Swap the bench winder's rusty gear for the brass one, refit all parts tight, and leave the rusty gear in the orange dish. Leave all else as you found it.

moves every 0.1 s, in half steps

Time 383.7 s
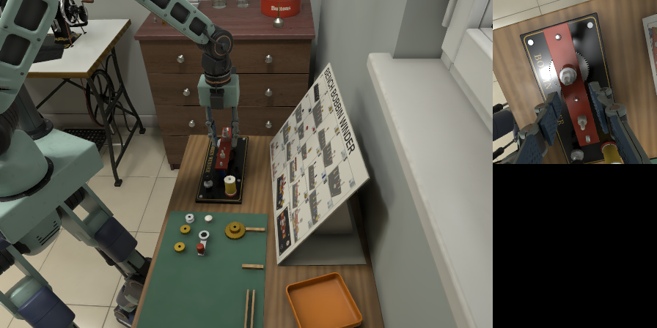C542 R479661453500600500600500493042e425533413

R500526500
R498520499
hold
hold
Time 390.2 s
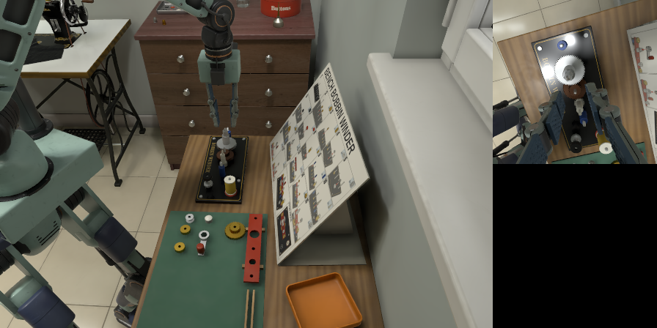C542 R480646458500600500600500493032e420529413

R493526535
R498512512
R499502502
hold
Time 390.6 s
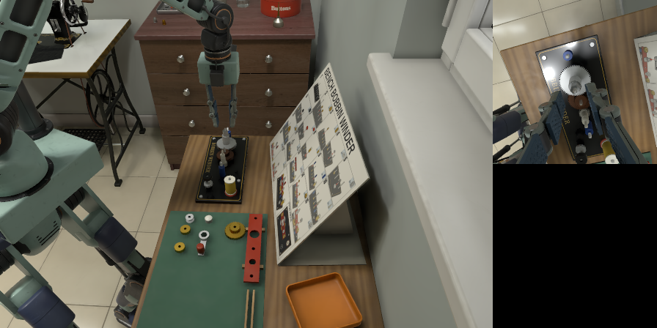C542 R479649461500600500600500493032e421531415

hold
R501518498
R501536498e519514498
R500544500
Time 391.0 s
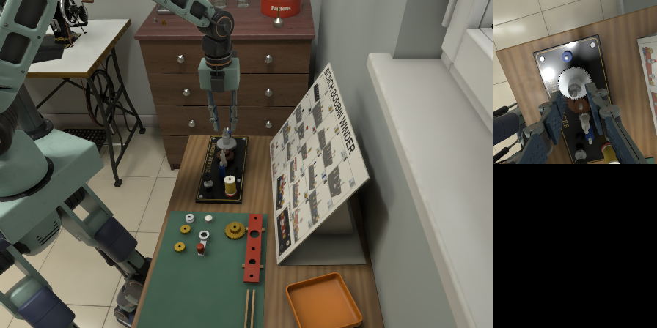C542 R479653461500600500600500493032e423533415

R500544500
R499538502
R500532500
R500516500
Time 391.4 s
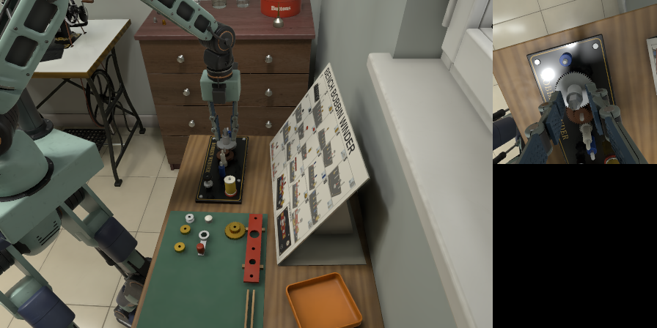C542 R479661461500600500600500493032e427536417

R500506500
hold
R500500500500500500468
hold
hold
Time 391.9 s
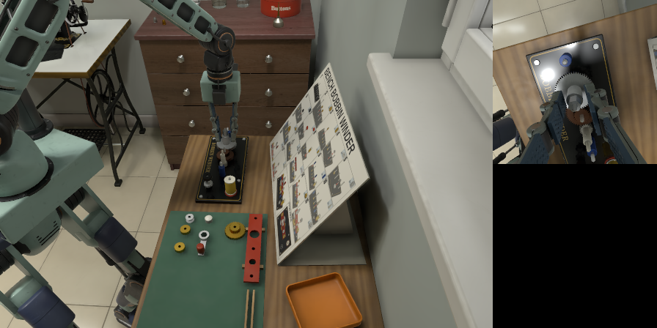C542 R479662461500600500600500493024e427536417

hold
hold
hold
hold
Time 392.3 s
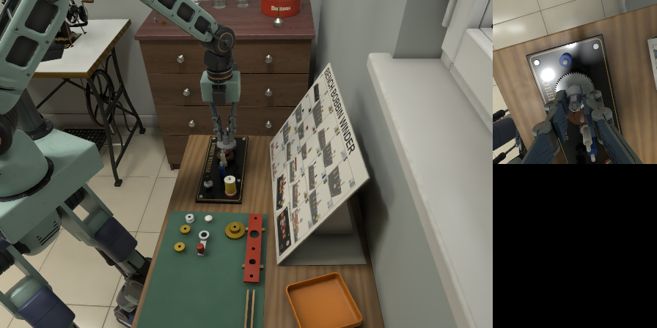C542 R479662461500600500600500493019e427536417

hold
R500484500
R500468500
R500454500
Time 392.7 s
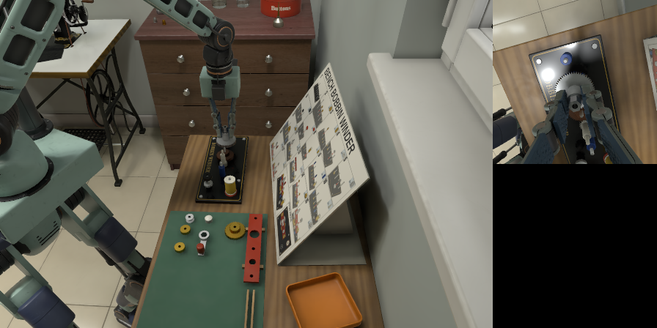C542 R479659461500600500600500493019e426535416

R500448500
R500444500
R501444494
R498456465
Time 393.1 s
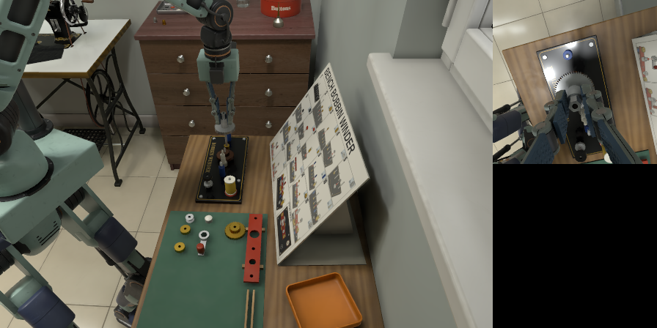C542 R479646460500600500600500493019e421530414

R496470433
R497488411
R496500399
R494508393
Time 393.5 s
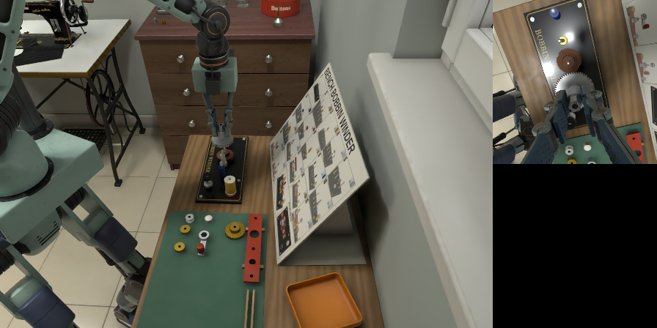C542 R479644439500600501600500493019e415525406

R493508395
R493508395
R495510392e488492458
R494510393
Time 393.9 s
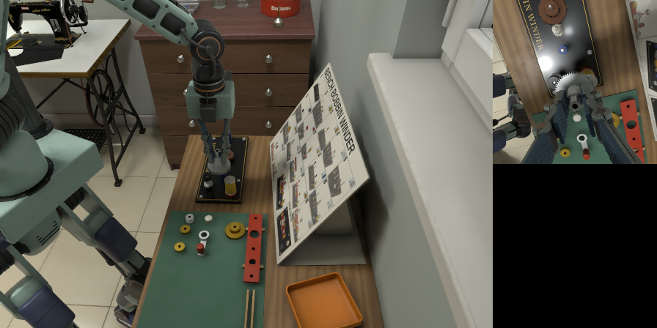C542 R477646416500600501600500493019e411522397

R494508393
R494508393
R494508393
R496508394
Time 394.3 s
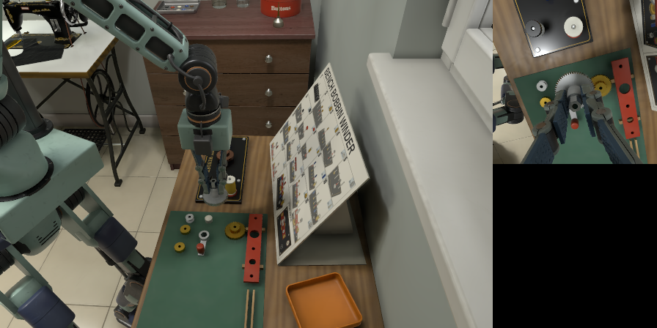C542 R476648393500600501600500493019e409522389

R496508394
R493514395
R494520398
R496536403
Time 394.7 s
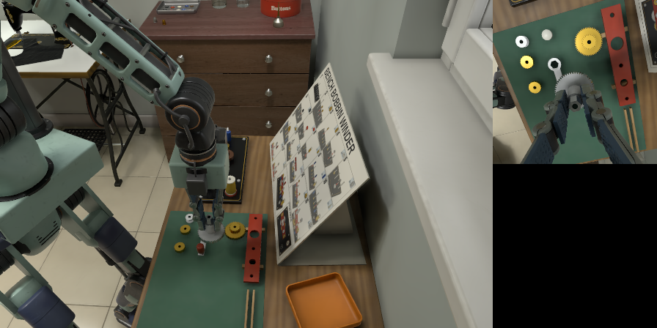C542 R475652370500600501600500493019e410523381

R497554415
R496568442
R499570468
R499554488
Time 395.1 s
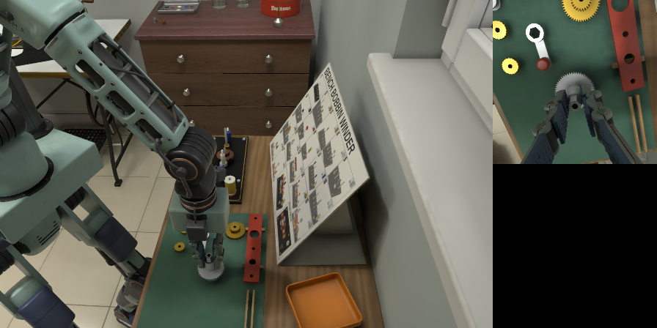C542 R475664359500600501600500493019e417530373

R499532497
hold
R499502502
hold
hold
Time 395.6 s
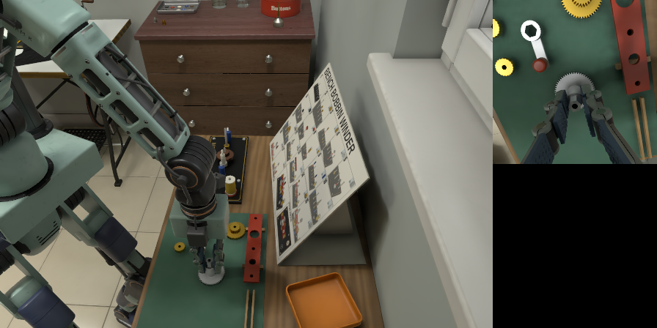C542 R475669359500600500600500493019e419532372

R500500500500500500513
hold
hold
hold
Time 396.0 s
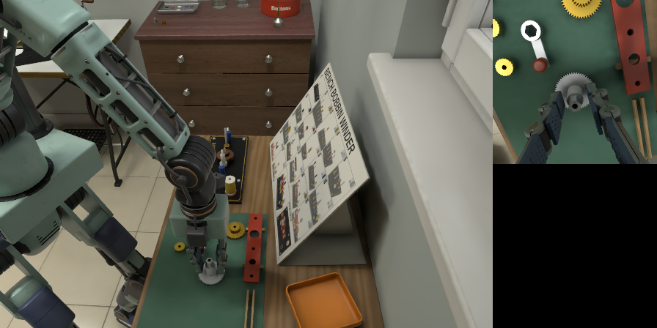C542 R475669359500600500600500493032e419532372

R502494501e495498493
R502480501
R500466500
R500456500
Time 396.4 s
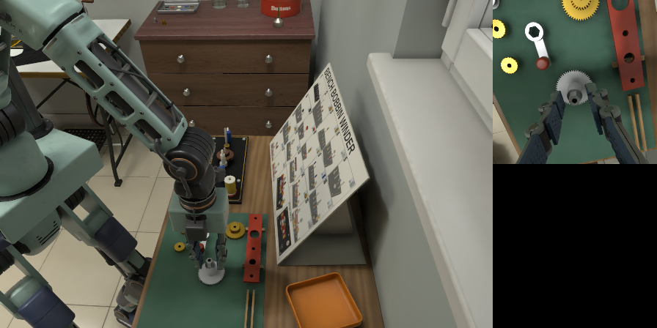C542 R475663359500600500600500493032e417530372

R502452514500500500504
R501450541
R503460569
R503478589
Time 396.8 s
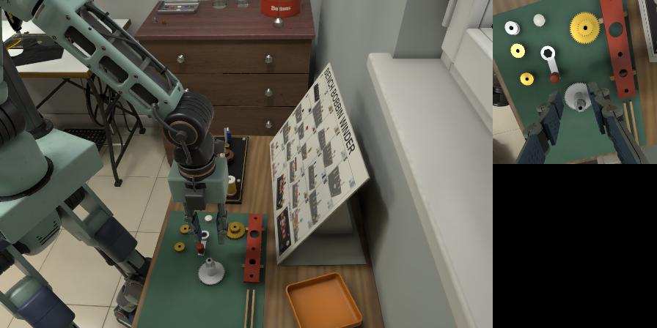C542 R475654370500600500600500493036e411525378

R504494601
R507498605
R504498606
R505498604502500501500
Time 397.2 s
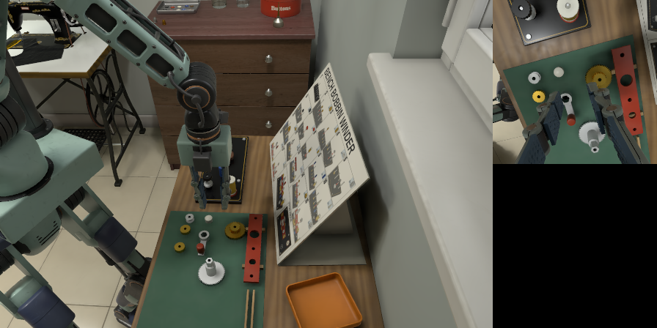C542 R476653393500600500600500493036e412523388

R505498604
R505498604
R505500604
R507500605
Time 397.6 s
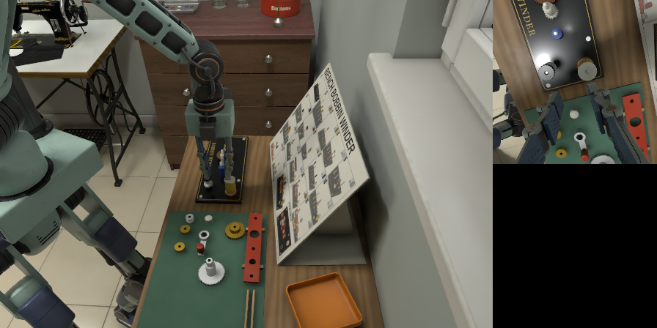C542 R477653416500600500600500493036e414524396

R506498607
R504498606e517512533
R504500606e521516533
R506506602
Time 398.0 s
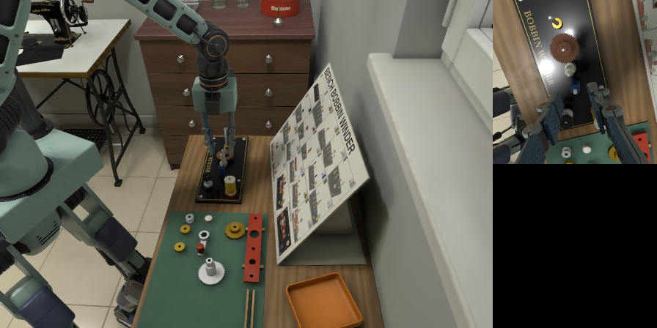C542 R478653439500600500600500493036e418527405

R504516588
R504532563
R502532535
R500516513
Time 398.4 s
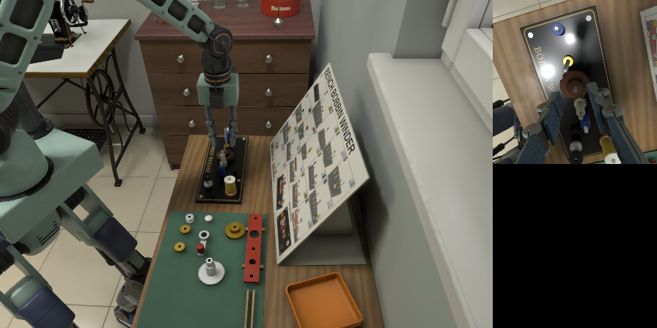C542 R479659451499600500600501493036e423532412

hold
hold
hold
R501520498
